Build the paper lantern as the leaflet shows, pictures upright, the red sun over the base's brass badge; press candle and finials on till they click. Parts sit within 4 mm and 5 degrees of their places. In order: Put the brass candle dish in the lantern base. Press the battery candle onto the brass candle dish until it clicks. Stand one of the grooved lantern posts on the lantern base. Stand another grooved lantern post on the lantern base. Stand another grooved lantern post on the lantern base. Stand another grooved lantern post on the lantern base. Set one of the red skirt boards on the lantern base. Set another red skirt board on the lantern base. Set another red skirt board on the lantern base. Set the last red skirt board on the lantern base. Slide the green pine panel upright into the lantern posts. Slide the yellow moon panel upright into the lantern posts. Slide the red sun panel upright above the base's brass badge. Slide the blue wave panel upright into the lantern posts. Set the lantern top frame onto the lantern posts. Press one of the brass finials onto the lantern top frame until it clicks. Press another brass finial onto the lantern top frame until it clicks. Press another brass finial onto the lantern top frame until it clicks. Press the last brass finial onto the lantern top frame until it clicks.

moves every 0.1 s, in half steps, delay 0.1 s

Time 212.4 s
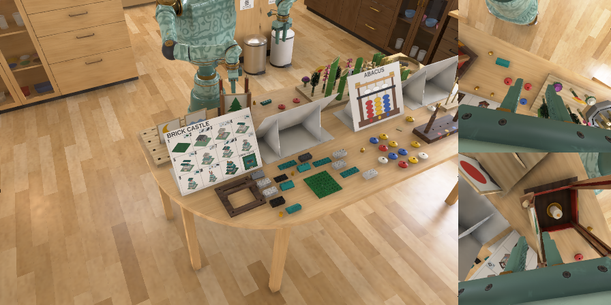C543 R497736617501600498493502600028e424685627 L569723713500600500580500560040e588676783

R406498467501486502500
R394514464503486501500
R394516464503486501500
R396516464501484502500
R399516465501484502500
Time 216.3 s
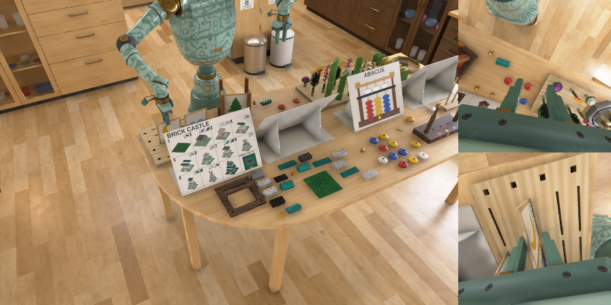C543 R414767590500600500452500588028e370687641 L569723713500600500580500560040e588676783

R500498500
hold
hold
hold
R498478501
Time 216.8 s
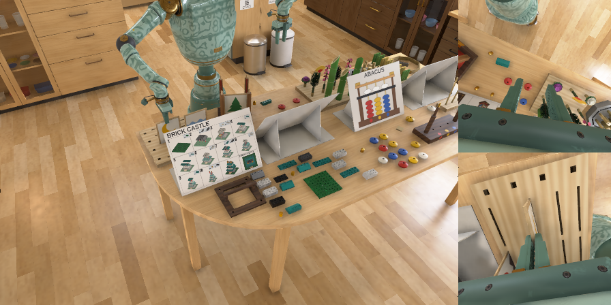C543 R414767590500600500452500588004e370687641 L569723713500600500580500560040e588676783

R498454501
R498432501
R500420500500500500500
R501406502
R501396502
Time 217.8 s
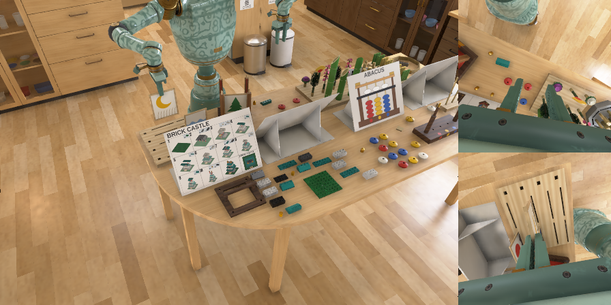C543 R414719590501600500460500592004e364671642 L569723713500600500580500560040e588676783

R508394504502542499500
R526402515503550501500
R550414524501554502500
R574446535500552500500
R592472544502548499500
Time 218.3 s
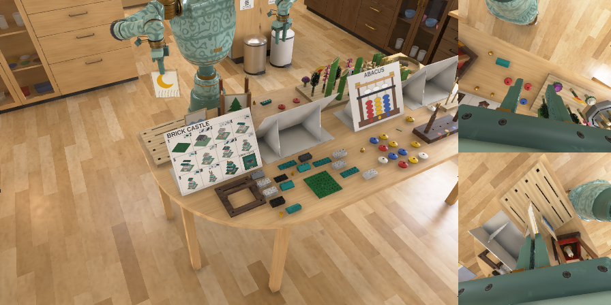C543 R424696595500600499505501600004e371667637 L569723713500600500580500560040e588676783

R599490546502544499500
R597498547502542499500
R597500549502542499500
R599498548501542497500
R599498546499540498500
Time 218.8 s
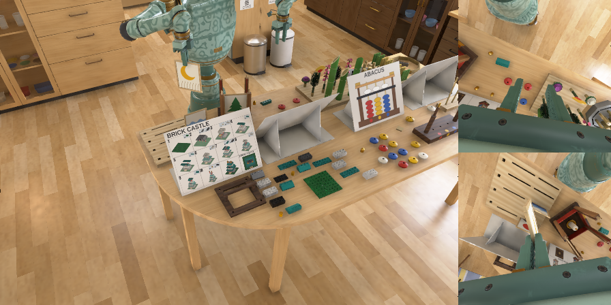C543 R450695607500600500544500590004e386663629 L569723713500600500580500560040e588676783

R597498549500540500500
R597498549502542499500
R597498549501542497500e579490485
R597500547499540498500
R597500547499540498500
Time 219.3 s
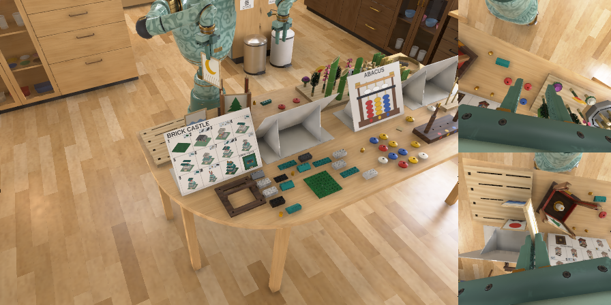C543 R477695619499600500574501567004e408659624 L569723713500600500580500560040e588676782

R599498548499540498500
R597498549501542497500
R597498547501542497500
R597500547499542498500e593488521
R595502548499540498500
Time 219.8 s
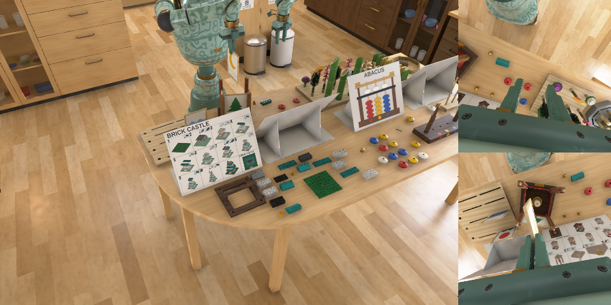C543 R503695632499600500594501534004e433652627 L569723713500600500580500560040e588676782

R590506545499540498500
R562518529499536498500
R530530514501530496500
R507524502501518496500
R500508500
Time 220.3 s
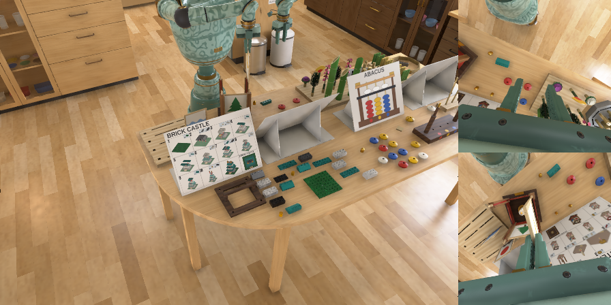C543 R517701638501600499600500505004e446652631 L569723713500600500580500560040e588676783

hold
hold
hold
hold
R497498499
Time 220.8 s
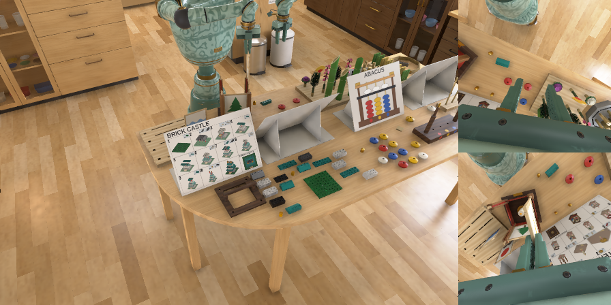C543 R517700638501600500600499505004e446652631 L569723713500600500580500560040e588676783

hold
hold
R498500501
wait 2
R501514497499500503500
R505530496499500504500
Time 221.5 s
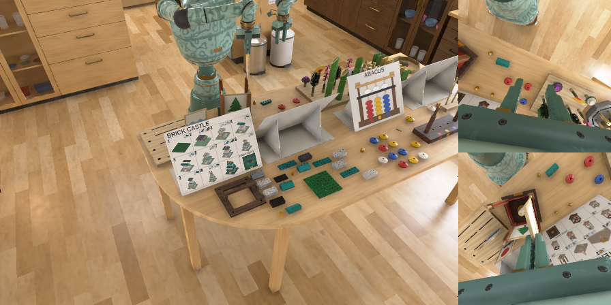C543 R517702638500600499600500505004e446653631 L569723713500600500580500560040e588676783

R503536497
R499532498
R498518501
hold
hold
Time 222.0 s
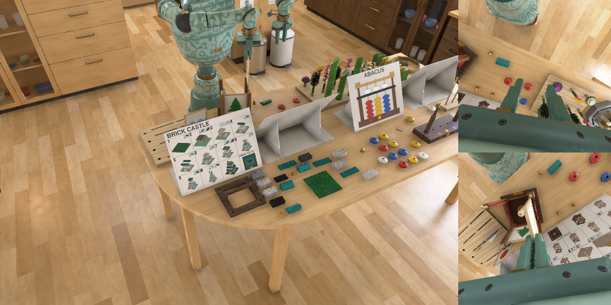C543 R518708637499600499600501505004e447656631 L569723713500600500580500560040e588676783

hold
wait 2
R500502500
R500506500499500498500
R500510500
R500510500
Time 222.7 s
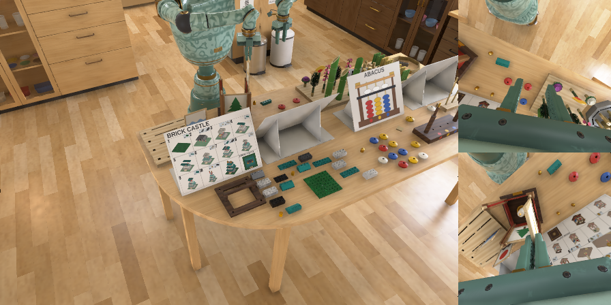C543 R518709637499600499600501505004e447657631 L569723713500600500580500560040e588676783

R498510501
R498510501
R500510500
R500510500
R500510500
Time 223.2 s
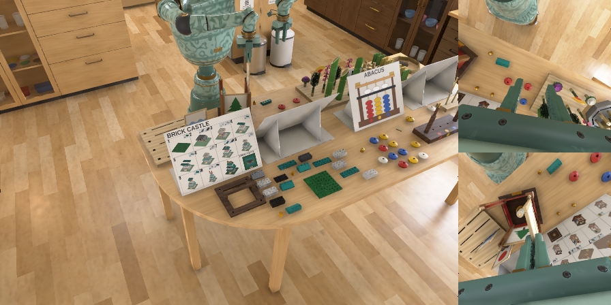C543 R518712637499600499600501505004e447659631 L569723713500600500580500560040e588676783

hold
hold
hold
R499524503500500500508
R498550501
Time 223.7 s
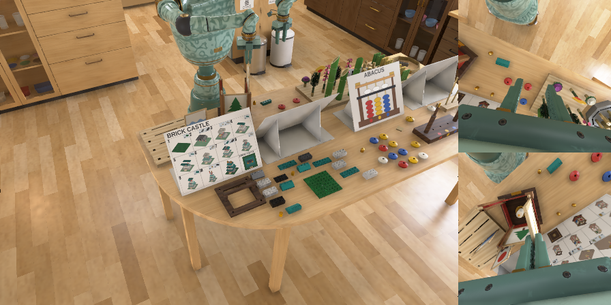C543 R518714637500600499600500505004e447661631 L569723713500600500580500560040e588676783

R498564501e502548499
R500566500
R500568500
R498566501
R498566501
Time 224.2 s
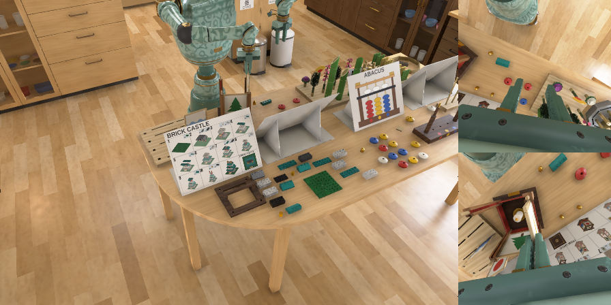C543 R518731637499600499600501505005e447673631 L569723713500600500580500560040e588676783

R500566500
R500558500
R498544501500500500508
R498532501
R500522500499500498513
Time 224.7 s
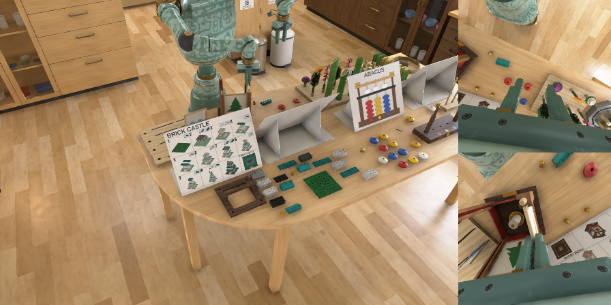C543 R518747637499600500600501505005e447681633 L569723713500600500580500560040e588676783

hold
hold
hold
R498500501
R498496501
R500470500
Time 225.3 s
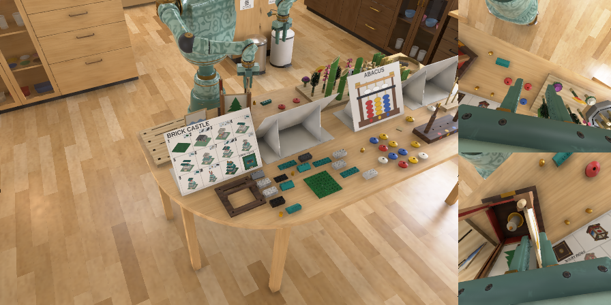C543 R518749637500600499600500505018e447682633 L569723713500600500580500560040e588676783

R499442498500500500511
R491424492500494500500
R479424481500484500500
R458450459501466502500
R436482438501448502500
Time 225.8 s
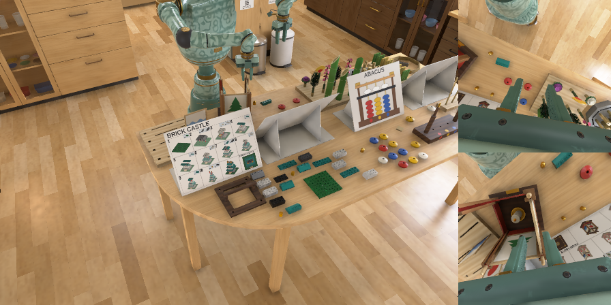C543 R515733634500600499599500514029e442673629 L569723713500600500580500560040e588676783

R424498427501438502500
R422500426501438502500
R423500428501438502500
R425500429500438500500
R424500427498438501500e438522497
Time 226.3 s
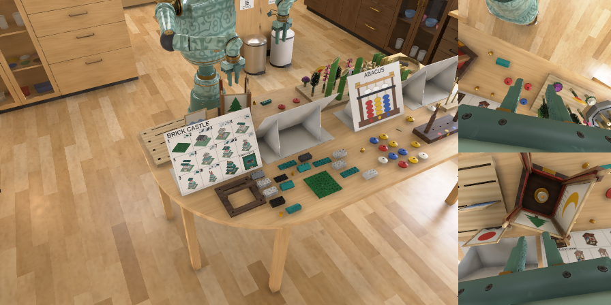C543 R495732615500600500576500565029e422677625 L569723713500600500580500560040e588676783

R425500429498440501500e443518499
R425500429499440503500
R424500427501438502500
R424500427500438500500
R425502429498438501500
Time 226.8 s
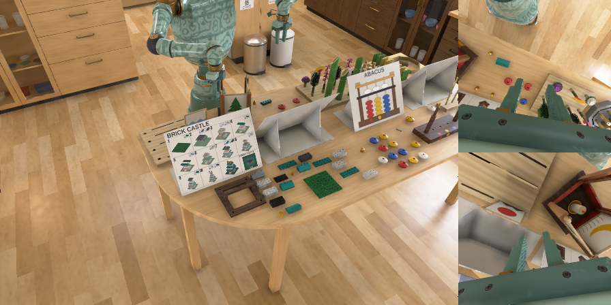C543 R475732596500600500529500596029e408680625 L569723713500600500580500560040e588676783

R431510436498438501500
R441524445500438500500
R458540459498438501500
R473550475498440501500
R488550489498452501500
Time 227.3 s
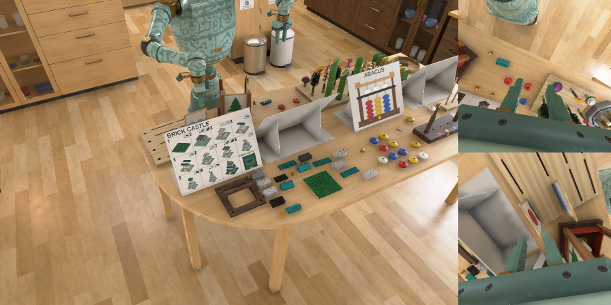C543 R459739581500600500472500596029e404685627 L569723713500600500580500560040e588676783

R497540497498468501500
R501522502498484501500
R501506502500494500500
hold
hold
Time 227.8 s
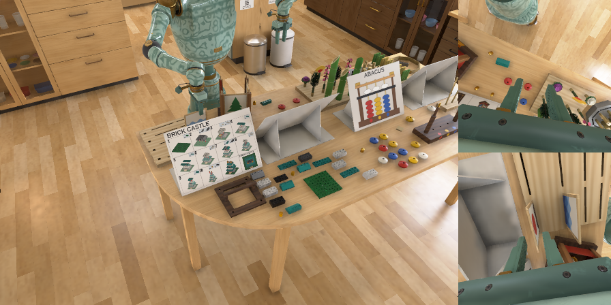C543 R458746580500600500452500588029e404688628 L569723713500600500580500560040e588676783

hold
hold
hold
R501500502
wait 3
R506520505
R513544507
R513558507
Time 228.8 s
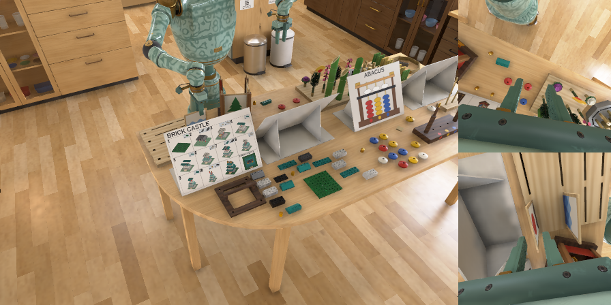C543 R459749581500600500452499588029e406690628 L569723713500600500580500560040e588676783

R510560505
R508556504
R503548503
R501542502497500499500
R498534501
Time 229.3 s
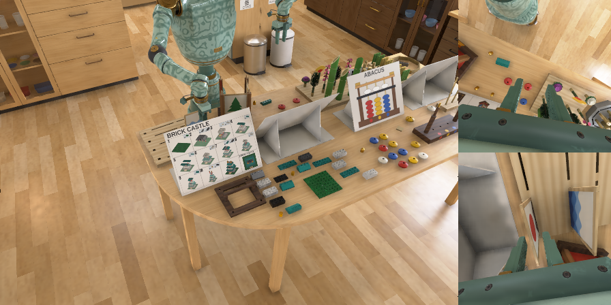C543 R461764582500600501452499588029e410697630 L569723713500600500580500560040e588676783

R500518500
R500506500
hold
R499498503500500500471
hold
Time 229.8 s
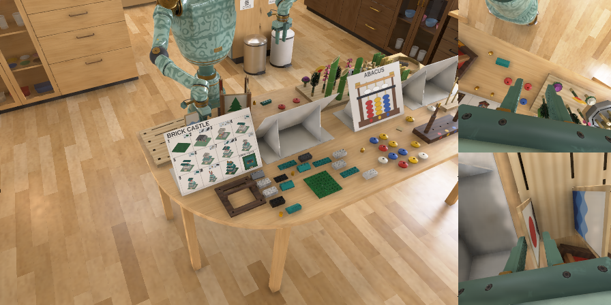C543 R461767582500600500452500588026e410698631 L569723713500600500580500560040e588676783

hold
hold
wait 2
R500478500
R500454500
R500432500
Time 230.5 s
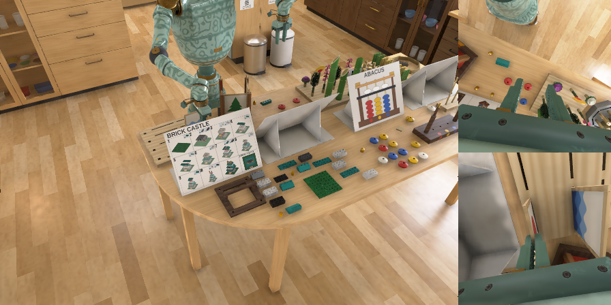C543 R461764582500600500452501588004e409696630 L569723713500600500580500560040e588676783

R500418500
R500406500
R500394500
R500390500
R498390501
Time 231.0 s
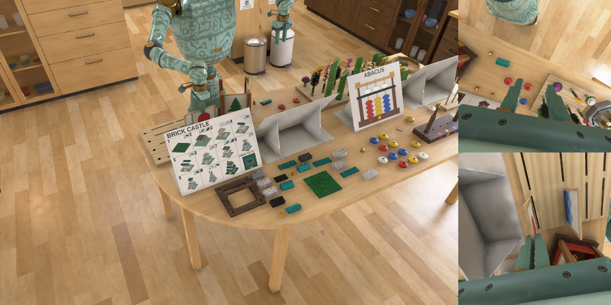C543 R462740582500600499452501588004e405685627 L569723713500600500580500560040e588676783

R498390501501504502500
R500390500501506502500
R501390502502510499500
R502392508502512499500
R513398527500514500500
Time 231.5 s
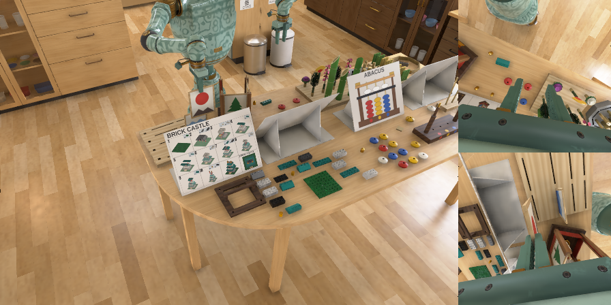C543 R461711582500600499458501591004e405670624 L569723713500600500580500560040e588676783

R525414551500516500500
R536444573503514501500
R546472590503514501500
R550490597502512499500
R549498600502512499500
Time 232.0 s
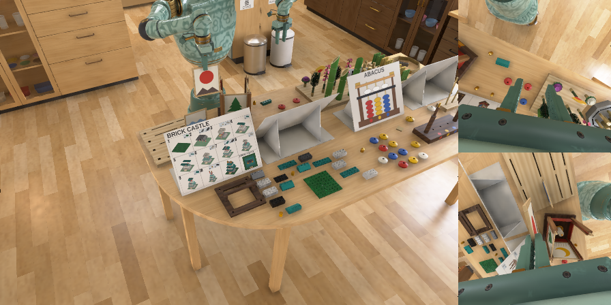C543 R470695599500600499470501595004e406660624 L569723713500600500580500560040e588676783

R549500600502512499500
R549500600502512499500
R551498601502512499500
R550500599502512499500
R549500600502512499500
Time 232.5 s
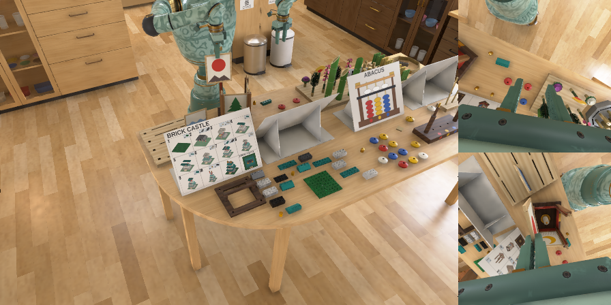C543 R484695625500600499481501598004e415655624 L569723713500600500580500560040e588676783

R549500600502512499500
R548500598502512499500e564484509
R546504590502510499500
R531520566502510499500
R518532536502510499500
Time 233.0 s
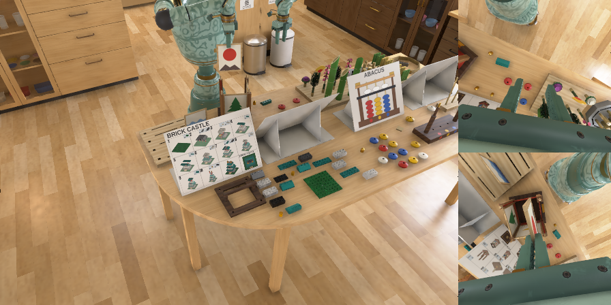C543 R496696650499600499491501600004e430650627 L569723713500600500580500560040e588676783

R507524515
R499510504
hold
hold
R504514499498500501500
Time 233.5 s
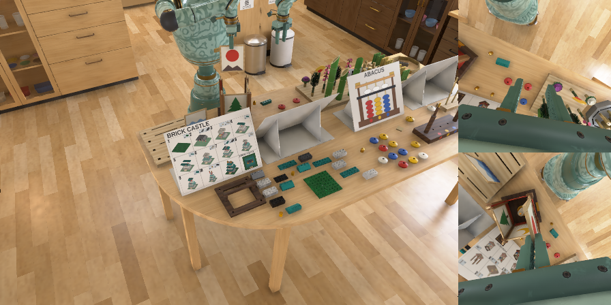C543 R497700653500600500495500600004e431652626 L569723713500600500580500560040e588676783

R508530498496500501500
R504534499
R500528500
R498518501
hold
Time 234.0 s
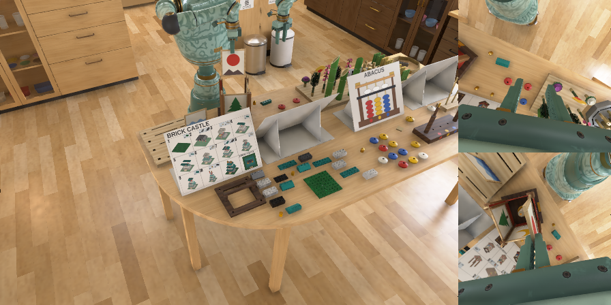C543 R498708652499600499495501600004e432657626 L569723713500600500580500560040e588676783

hold
hold
R500500500
R500506500
R501510502
R499510503
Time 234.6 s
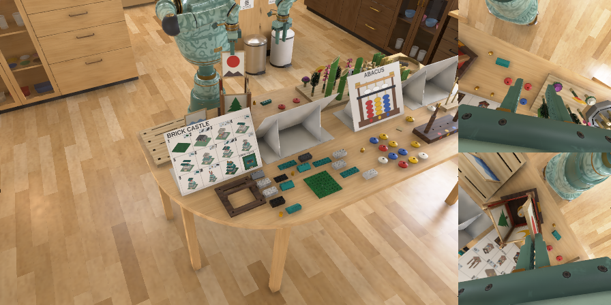C543 R498709652499600499495501600004e432658626 L569723713500600500580500560040e588676783

R499510503
R498512501
R500512500
R500510500
R498508501
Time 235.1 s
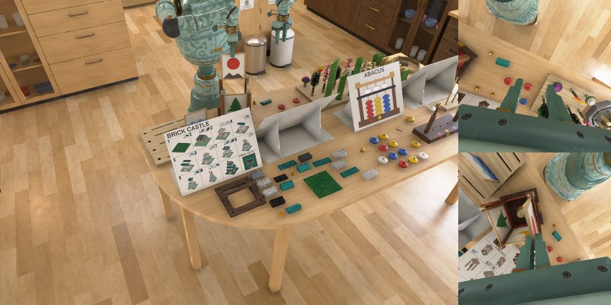C543 R498712652499600499495501600004e432660626 L569723713500600500580500560040e588676783

R498504501
hold
R500500500
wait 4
R498500501
hold
hold
R498524501500502500508e502526499
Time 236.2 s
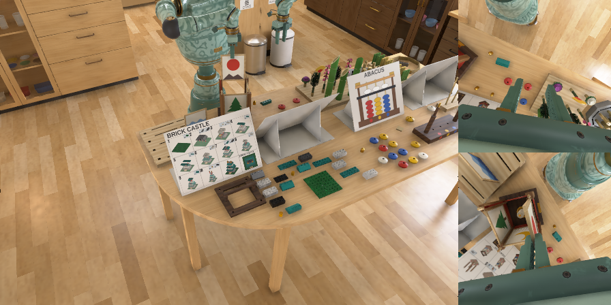C543 R498713652499600499495501600004e432661626 L569723713500600500580500560040e588676783

R498550501
R500564500
R500564500
R499568503
R498568501500498500508
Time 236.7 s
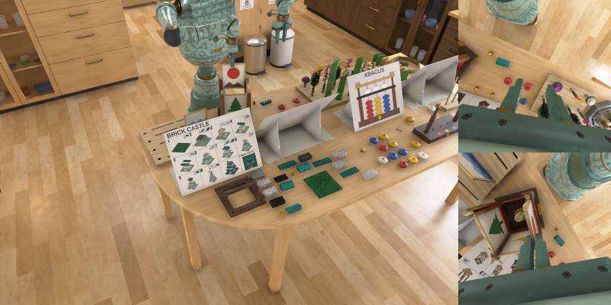C543 R498729653499600499495501600005e432673626 L569723713500600500580500560040e588676783

R500568500
R500564500
R500554500
R500544500
R498532501
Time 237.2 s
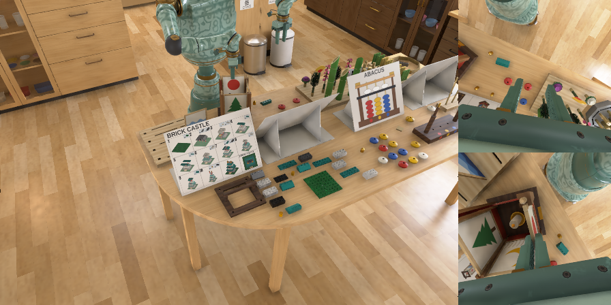C543 R498745652499600499495501600005e432684628 L569723713500600500580500560040e588676783

R498522501499500498513
R500512500
hold
hold
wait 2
R498466501
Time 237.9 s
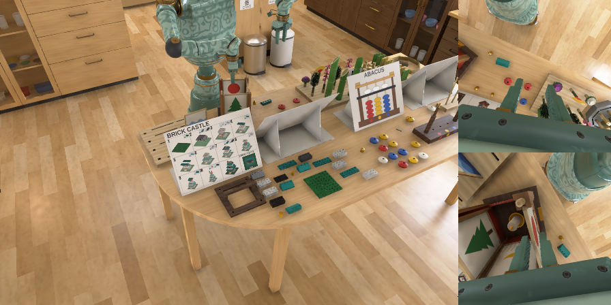C543 R498749652500600499495501600018e431686628 L569723713500600500580500560040e588676783

R496434499501500502510e499462492
R483424486501496502500
R463436470501492502500
R441468447500486500500
R424502432500482500500
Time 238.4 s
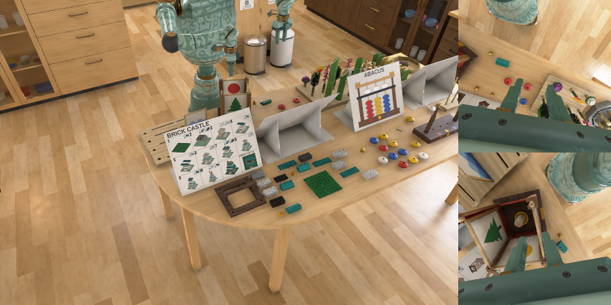C543 R493734648499600499490501600028e423677625 L569723713500600500580500560040e588676783

R415520424502480499500
R415522424501480502500
R416522426501480502500
R414522429500480500500
R416520428500482500500
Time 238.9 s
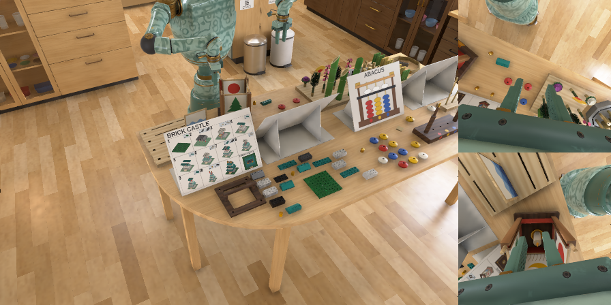C543 R468739627500600500470500595028e397680627 L569723713500600500580500560040e588676783

R416520426500482500500
R418520427498480501500
R421520429498480501500
R436514445500484500500
R454510462500490500500
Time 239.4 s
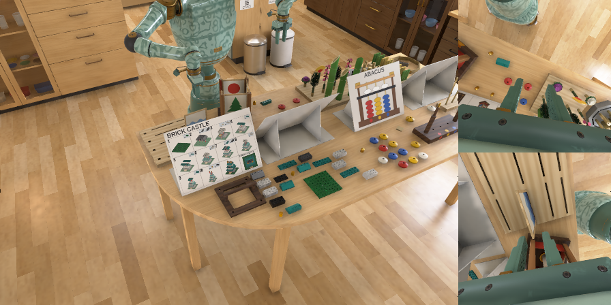C543 R449744609500600500456499590028e381679633 L569723713500600500580500560040e588676783

R474504479
hold
hold
hold
hold
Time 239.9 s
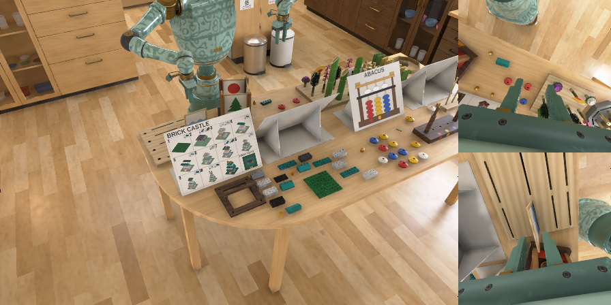C543 R444745606500600500453500588028e379679633 L569723713500600500580500560040e588676783

R506522505
R511546507
R511558509500498500500
R511560509
R506556506497500499500
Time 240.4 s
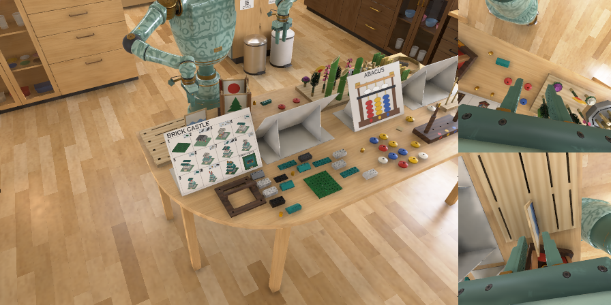C543 R446755607499600501452499588028e382684633 L569723713500600500580500560040e588676783

R501550504
R501544502
R501534502500500500500
R499520503
hold
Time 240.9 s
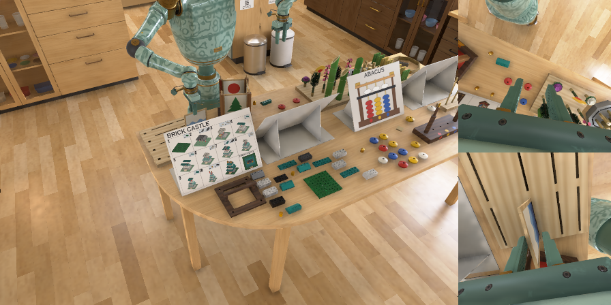C543 R447767608500600500452500588028e384689634 L569723713500600500580500560040e588676783

R500500500
R500498500500500500472
hold
hold
hold
